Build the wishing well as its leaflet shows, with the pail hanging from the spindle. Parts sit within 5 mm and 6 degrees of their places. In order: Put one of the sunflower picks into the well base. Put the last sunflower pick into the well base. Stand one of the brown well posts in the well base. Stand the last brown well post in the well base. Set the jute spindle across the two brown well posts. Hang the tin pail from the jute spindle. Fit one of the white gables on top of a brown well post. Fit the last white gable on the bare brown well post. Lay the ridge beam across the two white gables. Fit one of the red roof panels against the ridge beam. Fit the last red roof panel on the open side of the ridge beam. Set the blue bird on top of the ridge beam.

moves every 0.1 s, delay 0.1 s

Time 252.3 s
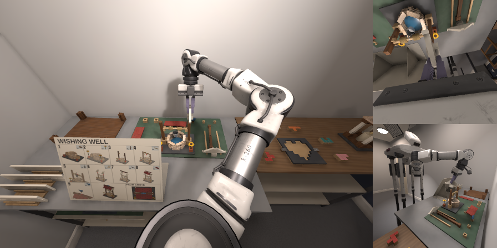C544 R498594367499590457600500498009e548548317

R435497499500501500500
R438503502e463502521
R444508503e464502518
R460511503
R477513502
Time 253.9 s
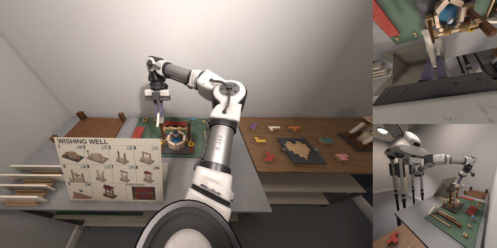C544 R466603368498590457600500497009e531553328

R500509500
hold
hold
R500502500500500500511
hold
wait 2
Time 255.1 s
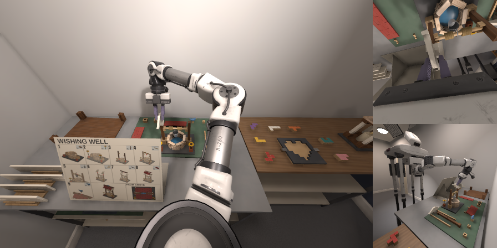C544 R466606368498590457600500497020e531554329

R500489505
R501479510
R503475511501502500500
R508480508501504500510
R522486502503510499500
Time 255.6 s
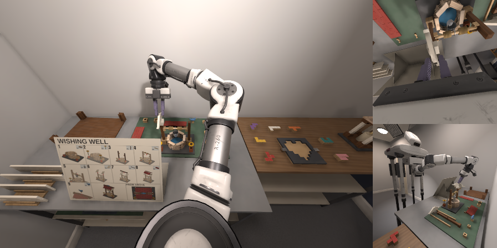C544 R467599371497591458600501495020e529551328

R538491497505516499500e539484477
R553496491506523499500e555482465
R559502487507528498500e561487457
R560511485508531497500e562501455
R556517484508532496500e558511454
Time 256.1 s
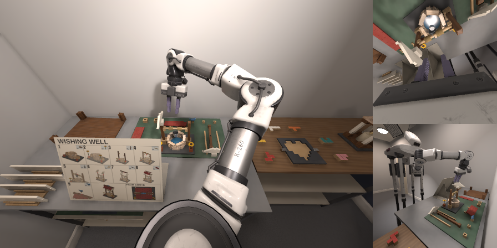C544 R489597368487595470592500460030e555546311

R553523482507532495500e551515454
R550527481506532494500e542508452
R548530481506532493500e534502452
R548532481505532493500e531510454
R549535481504531492500e527515458
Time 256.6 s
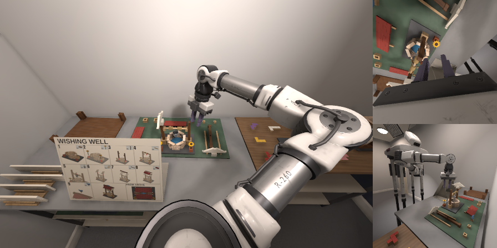C544 R516610359485599491555500417030e576550287

R549539482503531492500e520510462
R543545484502530492500
R535549487501528492500
R522546491501521494500
R511538496500514496500
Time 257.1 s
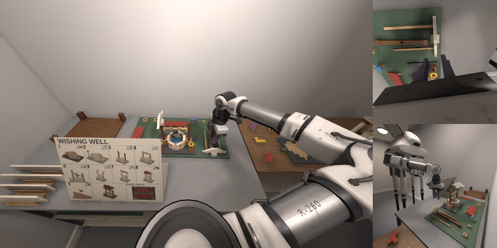C544 R537632351497600500507500400030e583555274

R504525499500508497500
R501513500
R500504500
R500501500
hold
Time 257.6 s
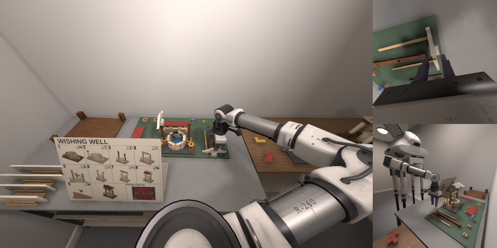C544 R539641350500600500497500400030e583557275

hold
R501508501
R502517502501499501500
R502523502
R501522500500500500500
R500516500
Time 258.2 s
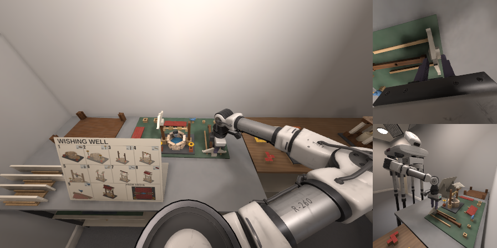C544 R540649351499600500498500400030e584562276

R500510500
hold
hold
R500500500
R500500500500500500470
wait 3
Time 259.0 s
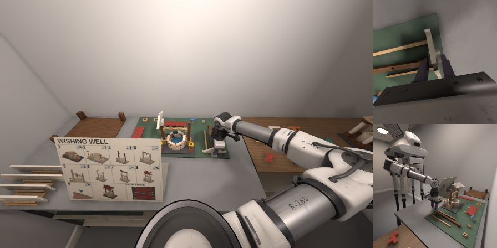C544 R540651351499600500497500400030e584563277

hold
hold
hold
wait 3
R499486499500495500500
R497470497500488500500
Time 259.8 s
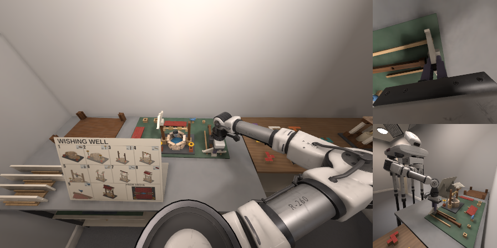C544 R540651351499600500498500400010e584562277

R492455495500479500500
R487449494500471500500
R484448497500466500500
R483452503500465500500
R482457511500465500500
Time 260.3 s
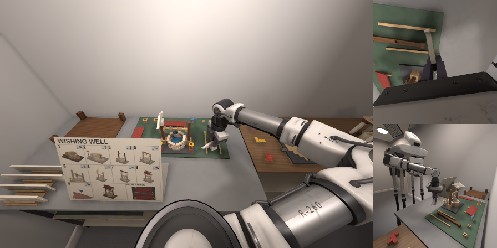C544 R534628349500600501542501409010e582552274

R481461519500466500500
R478464524500466500500
R474467525500465500500
R468469523500465500500
R464471522500466500500
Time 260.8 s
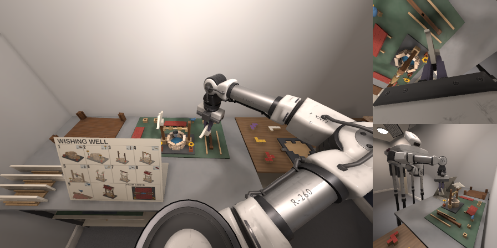C544 R523609359499600500586501450010e576549287

R461473521500468500500
R461477520500471500500
R470487514500479500500
R482498508501488500500
R493506503501495500500
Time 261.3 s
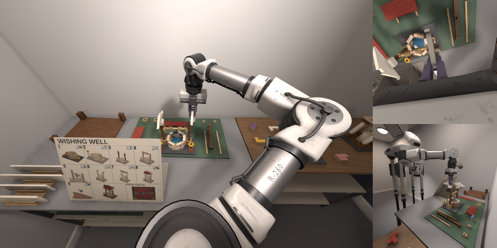C544 R505598368499600500600501495010e566548301

R498508501
hold
hold
hold
R499505499499501500500
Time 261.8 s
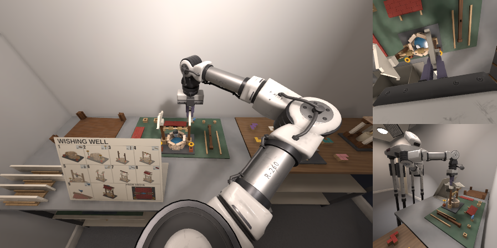C544 R504600368499600501600501498010e566549302

R498511499
R498514500
R499514500500500499500
R499511500
R500508500
